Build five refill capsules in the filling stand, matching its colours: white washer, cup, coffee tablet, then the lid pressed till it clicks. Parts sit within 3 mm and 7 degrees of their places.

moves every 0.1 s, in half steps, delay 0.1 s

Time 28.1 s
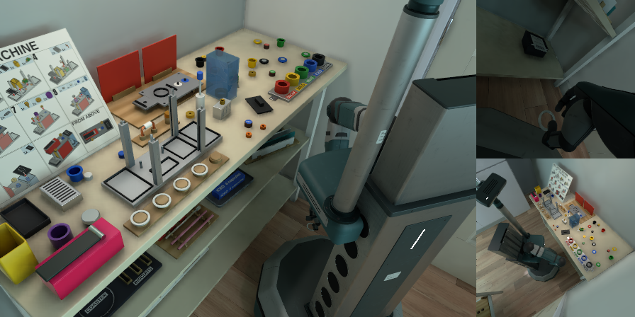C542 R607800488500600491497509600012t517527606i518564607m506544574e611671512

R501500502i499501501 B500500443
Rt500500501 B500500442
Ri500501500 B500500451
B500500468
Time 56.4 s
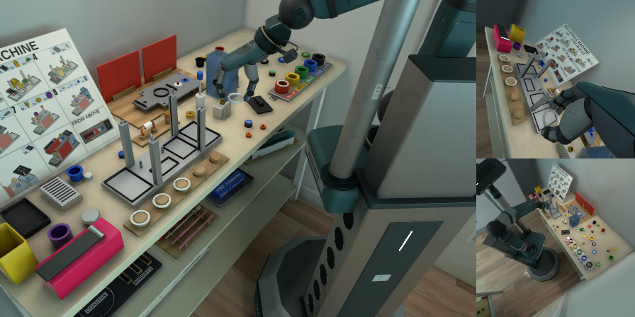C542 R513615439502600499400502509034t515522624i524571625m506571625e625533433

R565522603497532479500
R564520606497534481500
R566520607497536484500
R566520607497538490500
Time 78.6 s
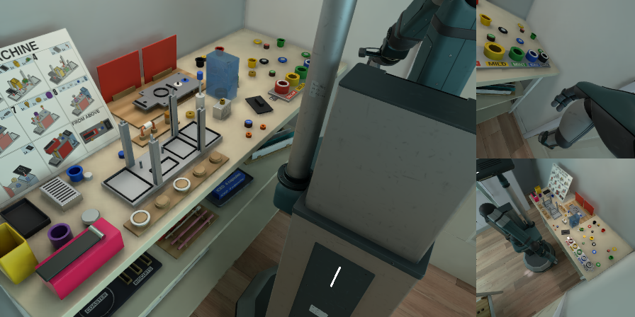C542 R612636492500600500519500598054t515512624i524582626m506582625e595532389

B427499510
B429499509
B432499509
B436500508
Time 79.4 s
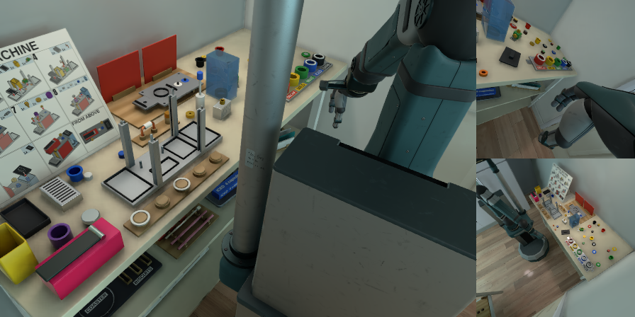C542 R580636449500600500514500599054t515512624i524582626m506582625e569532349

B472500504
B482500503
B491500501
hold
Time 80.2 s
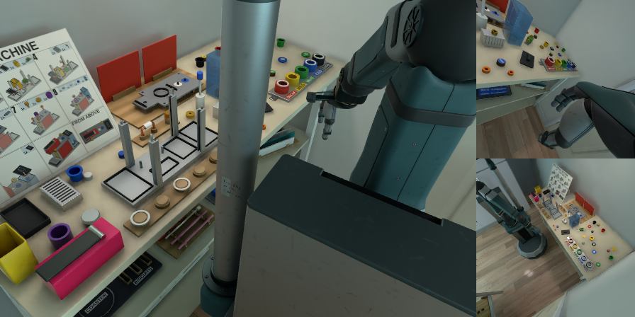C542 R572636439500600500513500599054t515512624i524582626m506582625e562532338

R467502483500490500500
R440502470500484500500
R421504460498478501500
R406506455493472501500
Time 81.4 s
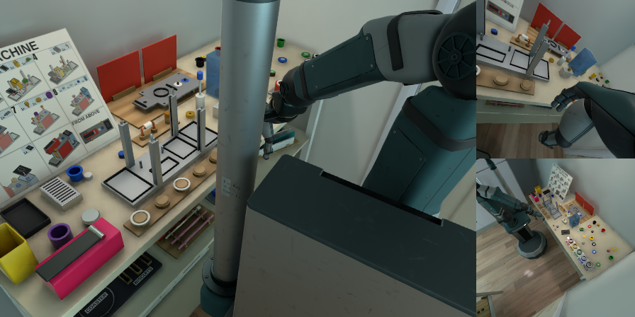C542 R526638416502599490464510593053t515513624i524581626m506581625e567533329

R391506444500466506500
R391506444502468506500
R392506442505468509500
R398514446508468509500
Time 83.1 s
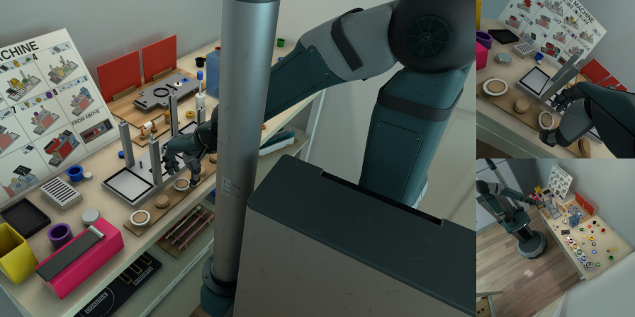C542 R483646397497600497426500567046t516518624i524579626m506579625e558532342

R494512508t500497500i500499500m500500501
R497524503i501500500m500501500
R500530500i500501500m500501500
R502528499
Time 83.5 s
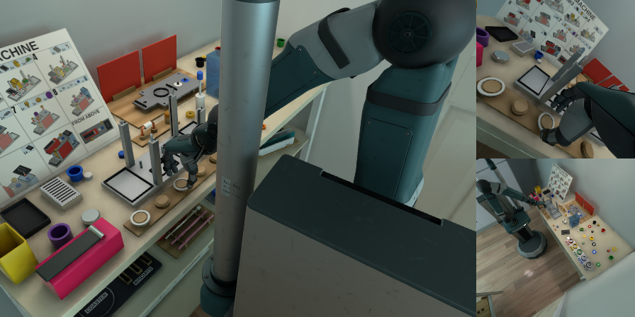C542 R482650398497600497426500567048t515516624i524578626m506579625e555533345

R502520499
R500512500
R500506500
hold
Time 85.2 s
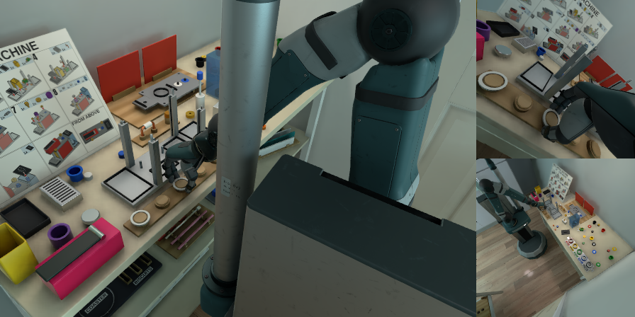C542 R482653398497600497426500567035t516523624i524572625m506573625e552533347

hold
hold
R505486503500502500500
R511470506500504500500
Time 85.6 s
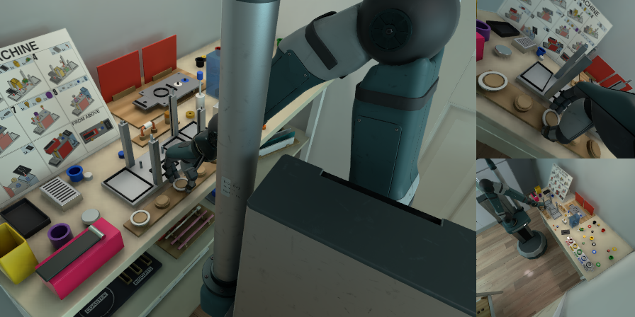C542 R482652398497600497426500567034t516523624i523571625m506572625e553533347

R529450515500510500500t500512497i500493499m500494499
R548440528500516500500t500506499i500496500m500496500
R572452544500524500500t499492502i501504501m500504502
R578474551500526500500t499491503i501504501m500502502
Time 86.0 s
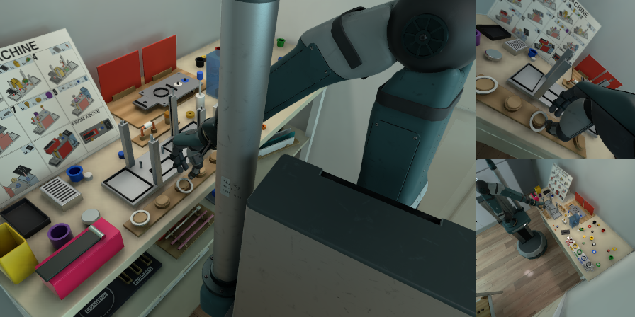C542 R489642402496600497432500573014t516535622i523564624m506565624e563532338

R551492535
R522498516500506497500
Rt500499500
hold
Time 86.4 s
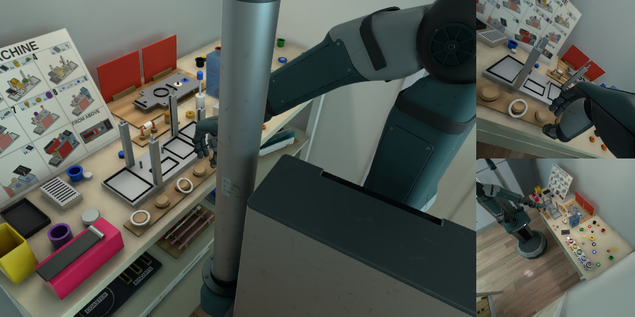C542 R497640408496600497439500579027t515526625i524568625m506568626e565532336

hold
hold
R487502488499494498500
R469506474497488497500
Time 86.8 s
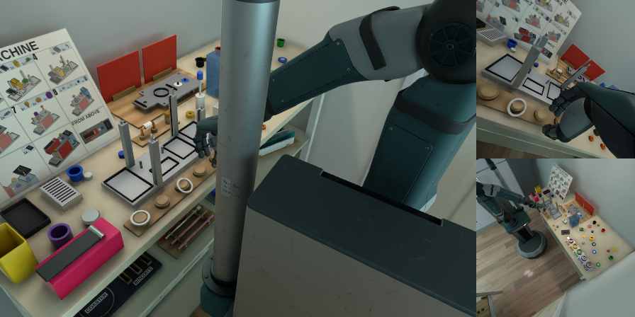C542 R498640408497600497439500579027t515526624i524568625m506568626e565532337

R451514458495482497500
R441522450493478495500
R452530454495482497500
R473534465499488498500
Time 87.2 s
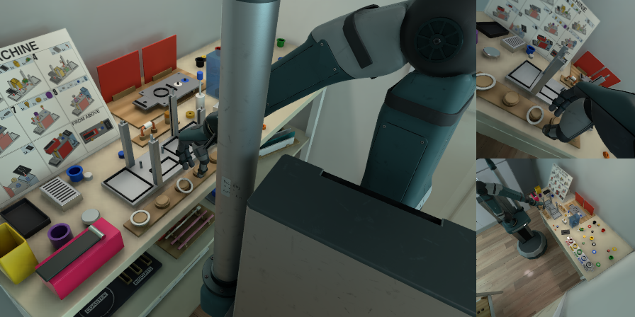C542 R488644400501600494429505571027t515526624i524568625m506568626e562532340

R489528481
R493518492
R493512498
R494506500500500500500
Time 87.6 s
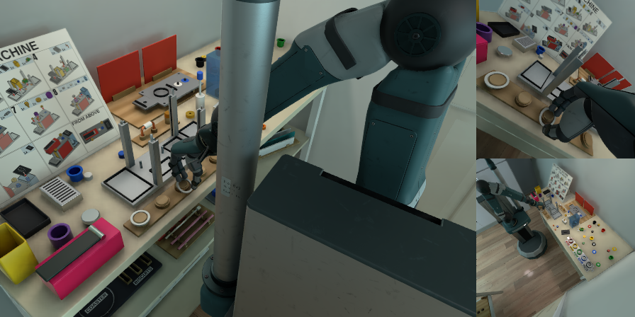C542 R486649397501600493427505568027t515526624i524568625m506568626e557533343

R493504501
R491504502m500501500
R491502502500500500500
R491502502
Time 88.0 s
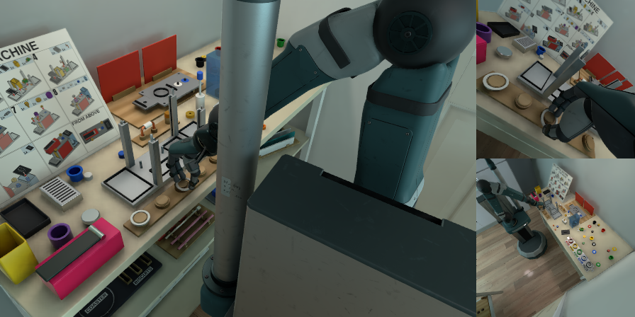C542 R484649397501600493427505568026t515526624i524568625m506566625e556533345

R493502501i500500501m500503501
R494502502500498500500
R496496501m501504501
R497492500t500494500i500505499m501510501
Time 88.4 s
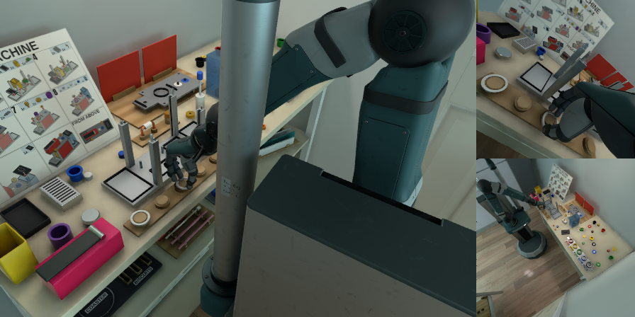C542 R483649398501600494426505567027t515526624i524568626m506567625e555533345

R500490500501500502500t500491500i500509499m501512500
R500492500504498505500t500495500i500505500m500504500
R500494500507498505500t500493500i500507500m499504500
R500496500505498503500
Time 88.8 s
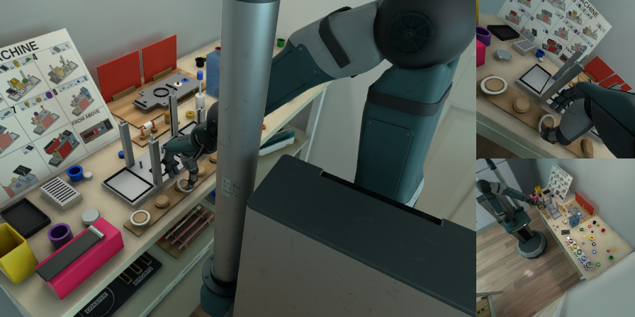C542 R483648398499600496425502567042t515519624i524575625m507576625e556533344

hold
R500498500501500502500m500501500
hold
R500500500
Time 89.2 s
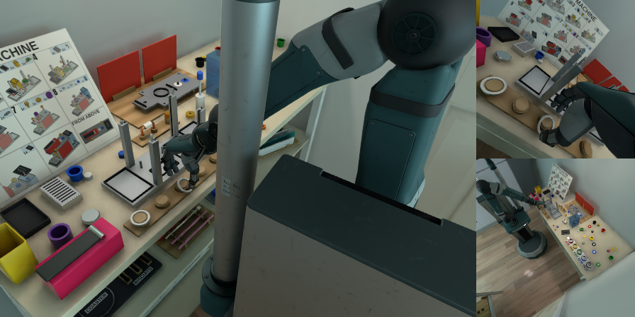C542 R483647398498600497425500566049t515515624i524579625m506579625e557533344

R504500499499500498500
R515498493496498493500
R528496484495496488500
R534498478494494487500
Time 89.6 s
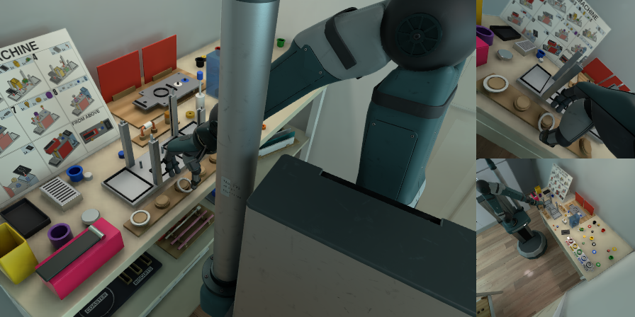C542 R486647396502600496424504565049t515515624i524579625m506579625e559532342

R534502478495494488500
R521508487498496491500
R509512495
R502512499
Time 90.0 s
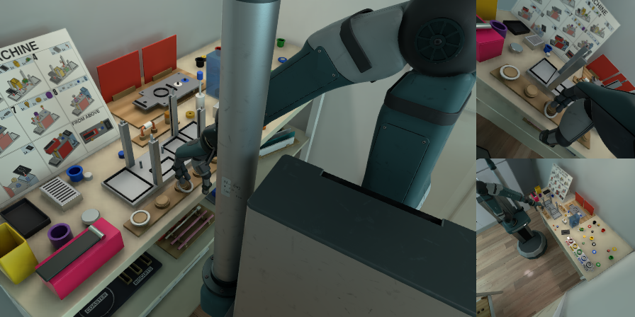C542 R490648393508599494423510563049t515515624i524579625m506579625e561532340

R500510500
R498506501
R497502503501500502500
R494500502
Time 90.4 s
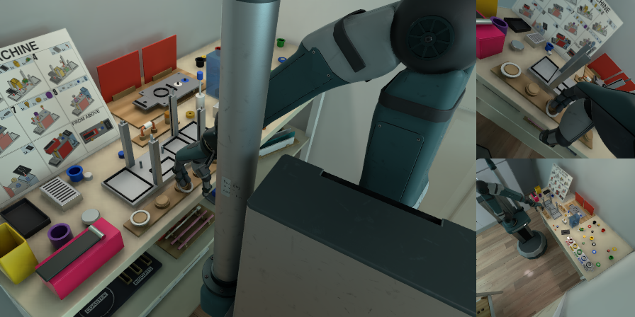C542 R490650393508599494423510563049t515515624i524579625m506579625e559532342

R491500502503500503500
R490500503
R493502504503500503500
R493502504
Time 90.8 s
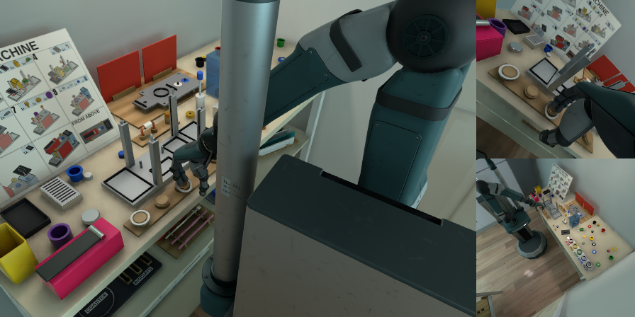C542 R489650394506600495423508563049t515515624i524579625m506579625e559532342

R491500502503498503500
R491500502
R491500505503500503500
R488498508501504507500
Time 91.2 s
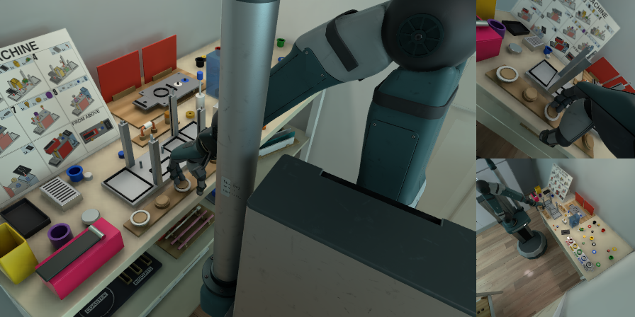C542 R487650395505600496422506562049t515515624i524578625m506578625e558532343

R484494512501508510500
R482494516501510510500
R482494516499508508500
R489496509
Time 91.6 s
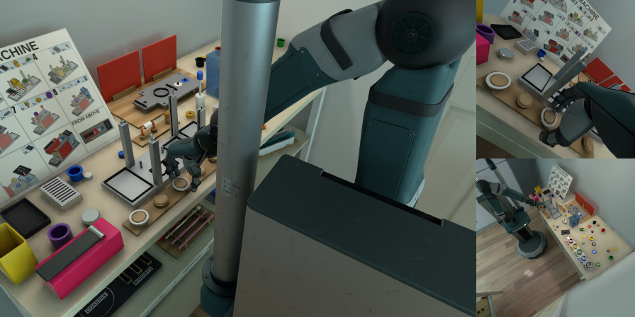C542 R483649397498600497425501566049t515515624i524579625m506579625e556533344

hold
hold
R500500500
R500502500t500501500
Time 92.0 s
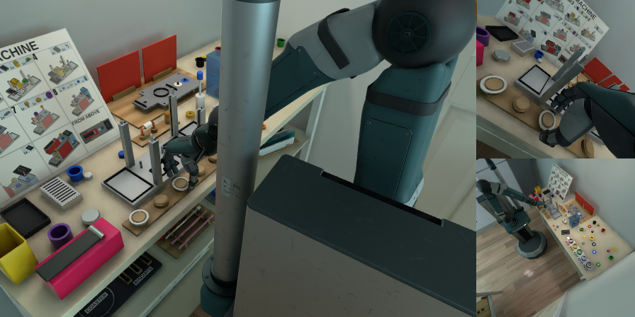C542 R482648398497600497426500567049t515515624i524579625m506579625e556533345

R498508501504496502500t501506499i500498500m500498499
R497514503507494502500t500501500i500500501m500499500
R496516501t500504500i500498500m500498500
R497516500t500498500i500499500m500500501
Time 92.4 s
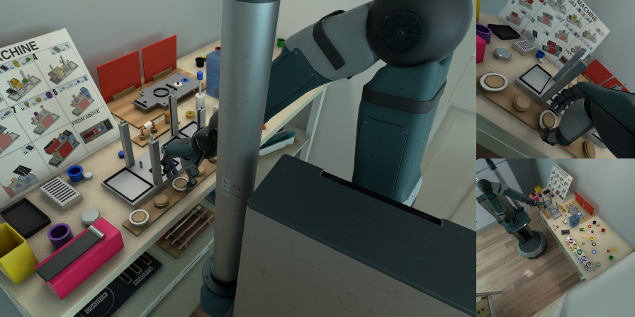C542 R482651399496600500424498565045t515517624i524578626m506577625e554533346

R500512500t500499500
R500508500
hold
hold
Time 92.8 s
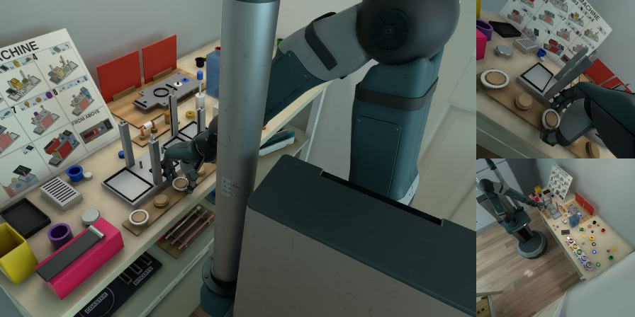C542 R482653399496600500424498565046t515517624i524577625m506578626e552533347

Rt500505500i500495500m500494499
hold
Rm500495500
Ri500499500m500499500
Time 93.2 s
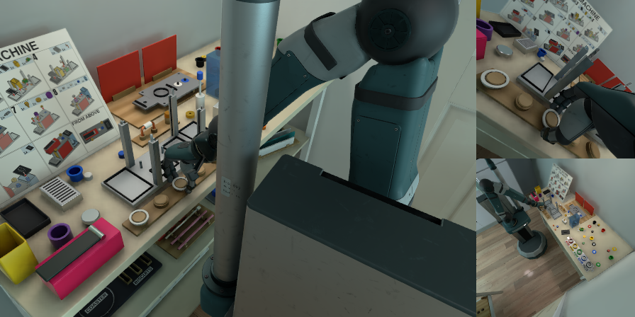C542 R482653399496600500424498565038t515520624i524573625m506573625e552533347

Rt500506499i500498499m500498499
Rt500505499
Ri500498500
Rm500497499
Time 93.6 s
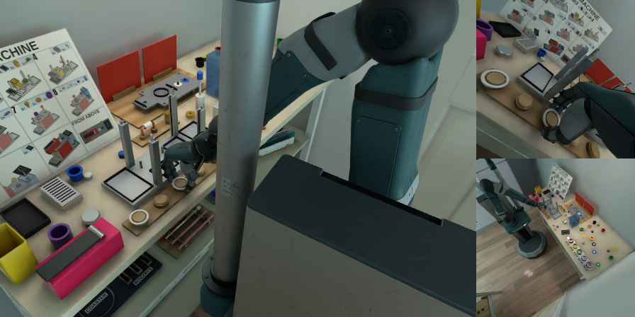C542 R482653399496600500424498565036t515522624i524572625m506573625e552533347

Rt500505499i499497500m500496499
Rt500506499
hold
Rt501507499i500497499
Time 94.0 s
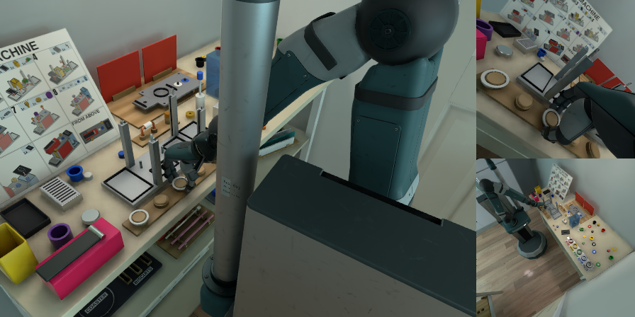C542 R482653399496600500424498565035t515522624i524572625m506572625e552533347

R500502500m500496499
Rt500505500m500497500
Rt500502500i500499500m500499500
R501500502t500499500i500501501m500501500
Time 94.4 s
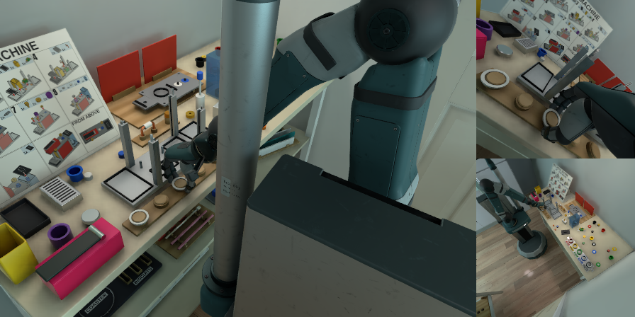C542 R481653399496600500424498565035t515521624i524571625m506572625e552533348

Rt500498500i500503501m500503500
hold
hold
Rt500499500i500502500
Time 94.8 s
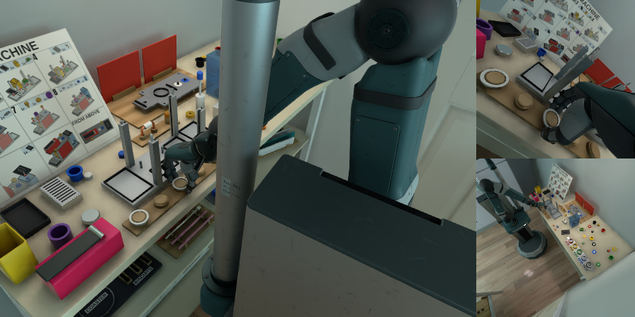C542 R482653399496600500424498565041t515519624i524575626m506575625e552533348

Rt500499500
Rt500502500i500497499m500496500
Rt500504500m500498500
Rt500503500i500497500m500497500
Rt500503500m500499500
Rt500506499i499497500m500497499
Rt501510498i499495499m500496499
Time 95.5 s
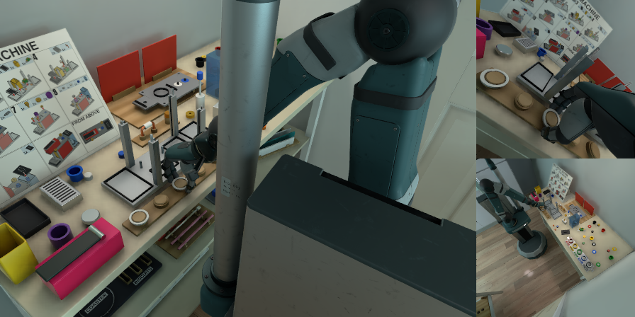C542 R482653399496600500424498565037t515521624i524572626m506573625e552533348

hold
Ri500495499m500495499
hold
Rt500507499
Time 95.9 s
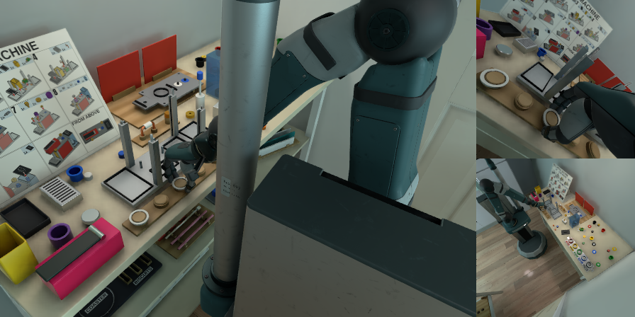C542 R482653399496600500424498565035t515523624i524572625m506572625e552533348

Rm500496499
R500498500t500506499i499496499
R504486502t500506499i499497499m500498499
R510470505500504500500t500505500
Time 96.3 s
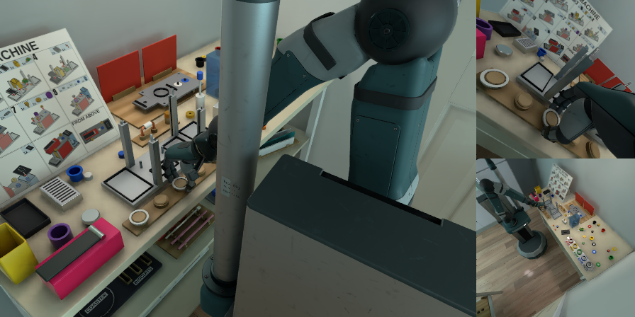C542 R482653399497600500424498565035t515522624i524571625m506572625e552533348

R527450516500508500500
R548440528500514500500t501507499m500497500
R571450542500522500500
R587472555500530500500t501505499i500498500m500498500
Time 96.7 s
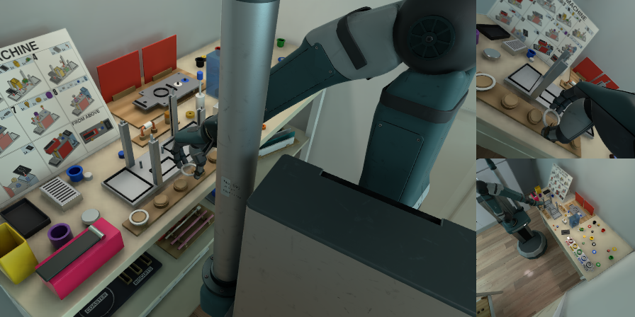C542 R488643403496600500429497571035t515522625i524571625m506572625e560532341

R593490565500534500500t500503499i500498500
R597498570499534498500m500499499
R598500574500534497500t500502500i500498500
R596500578502534499500t500505500m500498500
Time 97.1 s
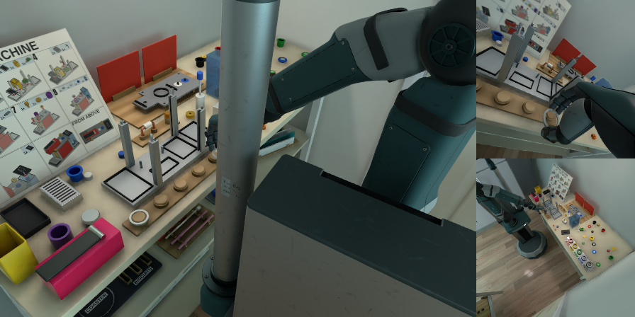C542 R506640415496600500448498585036t515521624i524572625m506573625e565532336

R592502582502534499500t501508499i499496500m500496500
R590502583502532499500t501509498i499496499m500496499
R588502587502530499500t501506499i499497499m500497499
R585502590502530499500t500504499m500498499
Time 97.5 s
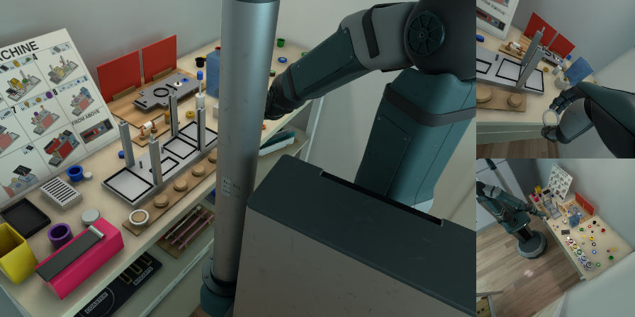C542 R526640433496600502471497596035t515522624i524571625m506572625e562532341

R581502594500526500500t500503500i500498500m500499500
R576502598502524499500
R572500599502522499500
R568500600502518499500t500504499
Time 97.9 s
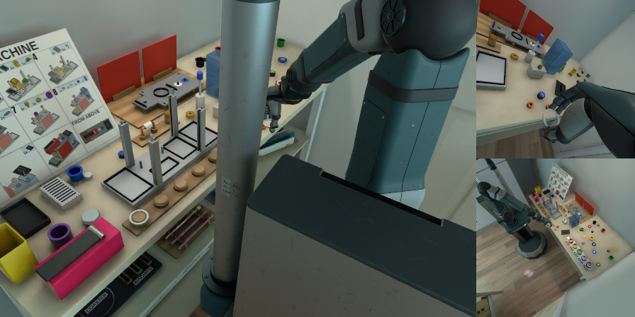C542 R538640449497600502486498599036t515521625i524572626m506573626e560533351

R562502602502516499500t500503499i500499499
R559502605502514499500
R553502607500512500500t500502500i500499500
R547502607500510500500t501504499i499498500m500498499
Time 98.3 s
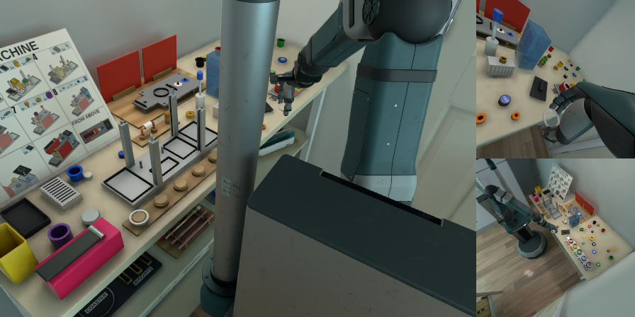C542 R550640470497600502497498600036t515521624i524572625m506573626e560537366

R541502609502508499500t501509499i499496500m500496499
R537502611503508500500
R531502613503506500500t500508499
R527502614503504500500t500506499m500497499
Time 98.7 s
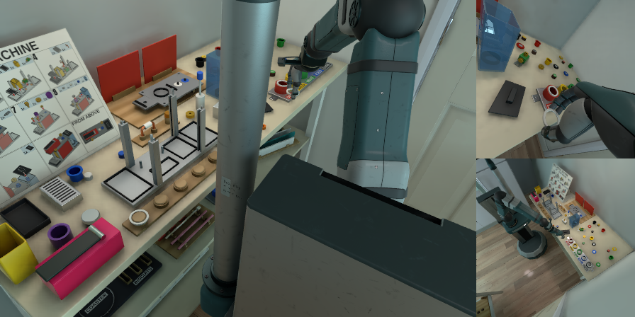C542 R559640495497600502504498600035t515522624i524572626m506573625e562547387

R523502615502504499500t500504499i500497499m500498499
R518504613t500503499
R514508612t500503500i500498500m500499500
R508512604m500498500
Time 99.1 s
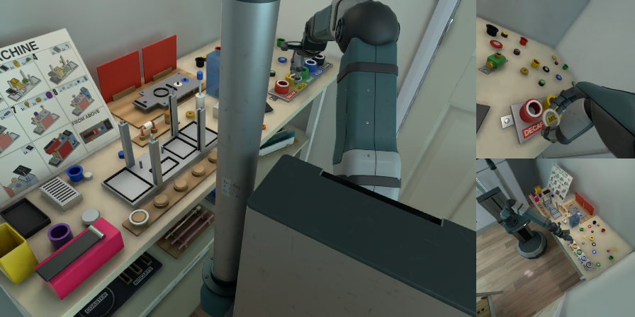C542 R563640515498600502506498600036t515521624i524571625m506572625e564557399

R504516581t501508499i499497500m500497500
R502518554t501507499m500497499
R501512526t500506499
Rt500504499
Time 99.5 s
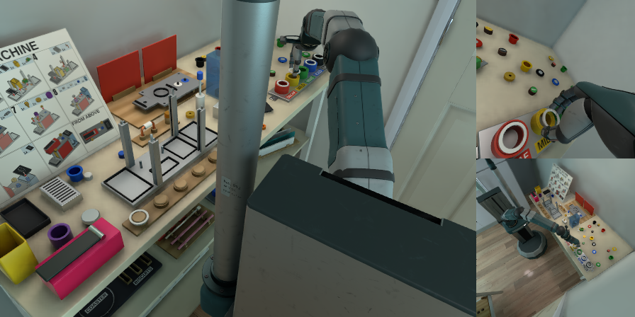C542 R564643530498600502506498600035t515522625i524572626m506572625e564574412

hold
R500500500501502502500t500503499i500498499m500498500
Rm500499500
R500500500500500500500t500503500
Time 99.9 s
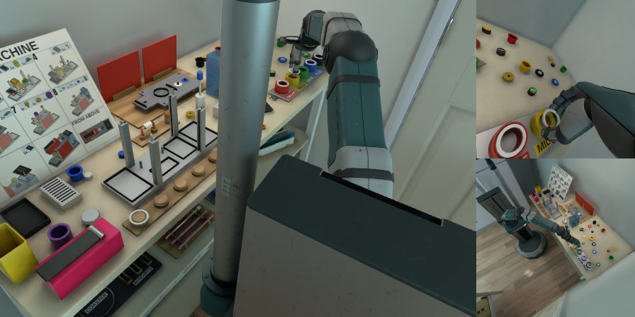C542 R564643530497600503507497600036t515521624i524571625m506572625e564575413

Rt500506500i500497500m500497500
Rt501509499i500496500m500496499
R500502500
R500510503t501507499m500497499
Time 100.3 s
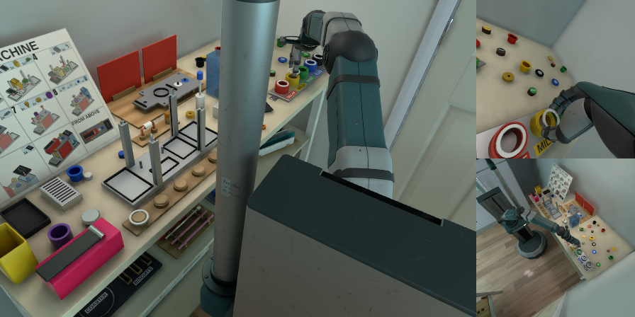C542 R564643530498600503506497600035t515522625i524571626m506572626e564575413

R497518505t500505499i499497499m500498499
R498518504t500504499
R498512501t500503500i499498500m500499500
Rt500501500i500499500
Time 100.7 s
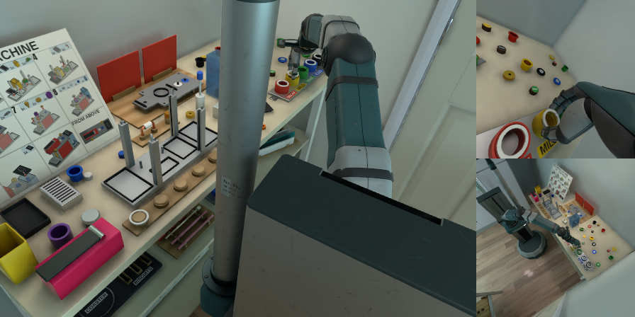C542 R563646531498600503506497600035t515521625i524571625m506572625e564577414

Rt500499500i501501500m500501500
Rt500498500i501503500m500504500
Rt500496500i500505500m500506500
Rm500505500
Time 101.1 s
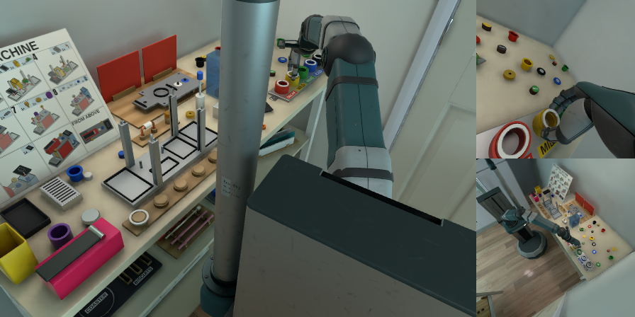C542 R563647531498600503506497600041t515519625i525574626m506575625e564577414

Ri500503500m500501500
Ri500501500
R500496500t500498500i500503500m500502500
R496486498m500502500
R486472493500498500500
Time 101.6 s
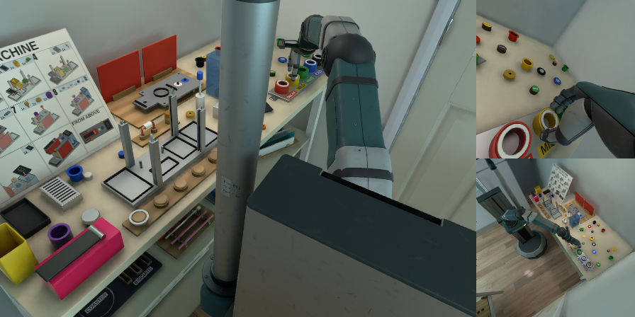C542 R563647531498600503506497600046t515516625i524577626m506577625e564577414

R463456482500494500500
R440446467500490500500
R420446456500488500500
R410450451500486500500
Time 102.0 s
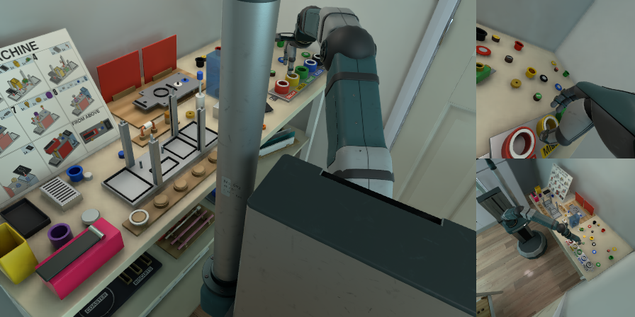C542 R554637527498600503501497600049t515515625i524579626m506579625e560567408

R406454449498486501500
R406454446498486501500
R405454445498486501500
R406452443498486501500
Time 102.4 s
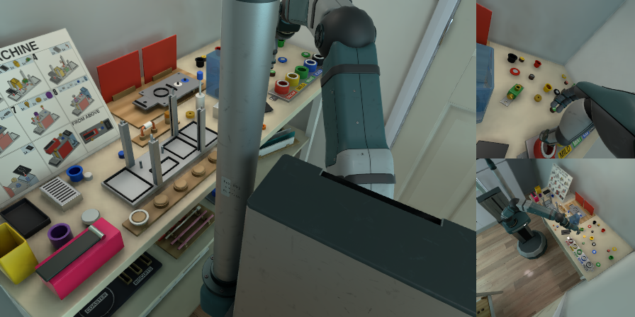C542 R538629517497600503492497600049t515515625i524579626m506579625e555560401

R408454442498486501500
R407458441497486503500
R406468436497486503500
R404480435498486504500
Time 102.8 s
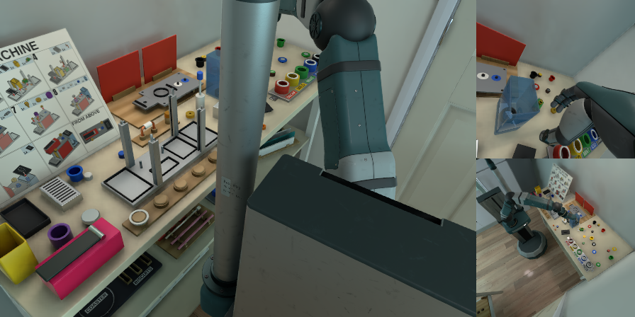C542 R517619504495600501481498598049t515515625i524579626m506579625e549551390

R404492432498486504500
R405498429498486504500
R405500426497484503500
R406498425497484503500
